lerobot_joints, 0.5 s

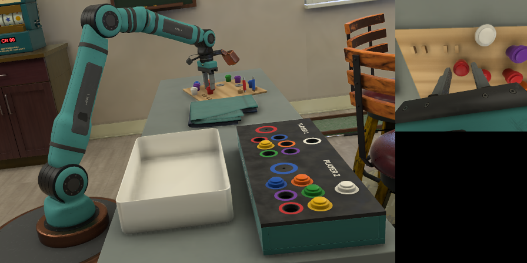R joints -37 24 87 0 69 17, 711 490 788, 0 0 -100, -35 94 0, 44. Base. Camera 393 -1473 1238, 11 94 -32, 98 -16 -12
{"j1.pos": -37.0, "j2.pos": 23.8, "j3.pos": 86.7, "j4.pos": -0.2, "j5.pos": 69.2, "j6.pos": 16.9, "grip.pos": 40, "forward.pos": 0.0, "left.pos": 0.0, "turn_left.pos": 0.0}

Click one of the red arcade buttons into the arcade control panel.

{"j1.pos": -37.0, "j2.pos": 23.9, "j3.pos": 86.7, "j4.pos": -0.2, "j5.pos": 69.1, "j6.pos": 16.9, "grip.pos": 0, "forward.pos": 0.0, "left.pos": 0.0, "turn_left.pos": 0.0}
